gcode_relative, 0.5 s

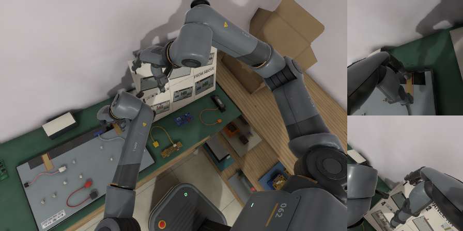R 603 -146 274, 0 0 -100, 100 0 0, 96, tips 17 -13 122, 29 106 124, 6 107 125, -18 107 121. L 647 -8 32, -22 4 -97, -92 -33 20, 29, tips 9 -4 123, 24 -54 124, 6 -45 65, -13 -42 58. Base. Camera 367 117 733, 17 -43 -89, -72 -67 18

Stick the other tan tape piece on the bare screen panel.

T2 G91 G1 X-5.7 Y2.4 Z24.3 A0.0 B0.0 C0.0 S29.1
